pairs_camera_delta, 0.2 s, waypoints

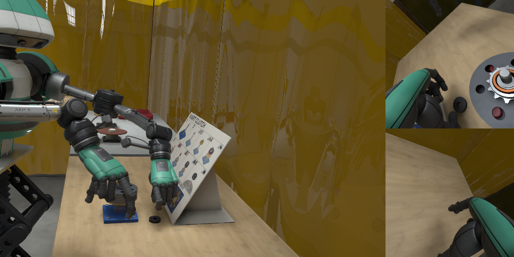R -188 173 815, -9 98 20, 89 17 -42, 96, tips 15 -12 123, 24 102 126, 7 106 125, -10 40 66, -22 39 60. L -106 226 1034, -8 98 19, -25 -20 95, 27, tips 16 -18 107, 16 -76 107, 6 -44 75, -10 -40 66, -21 -39 59. Base. Camera 1337, 9 -98 -20

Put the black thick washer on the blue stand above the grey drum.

R: position x=+0 y=+0 z=+0 rotation rx=+0.0 ry=+0.2 rz=+0.0 thumb thumb_x=+0 thumb_y=+0 thumb_z=+0 index index_x=+0 index_y=+5 index_z=-2 middle middle_x=+0 middle_y=+0 middle_z=+0 ring ring_x=+0 ring_y=+0 ring_z=-1 little little_x=+0 little_y=+0 little_z=+0 | L: position x=+0 y=+3 z=-1 rotation rx=-0.4 ry=+0.3 rz=+0.1 grip=+1 thumb thumb_x=+0 thumb_y=+0 thumb_z=+0 index index_x=-1 index_y=+0 index_z=+1 middle middle_x=+0 middle_y=+1 middle_z=-1 ring ring_x=+0 ring_y=-1 ring_z=+0 little little_x=+0 little_y=+0 little_z=+0 | base forward=+0 left=+0 turn_left=+0.0
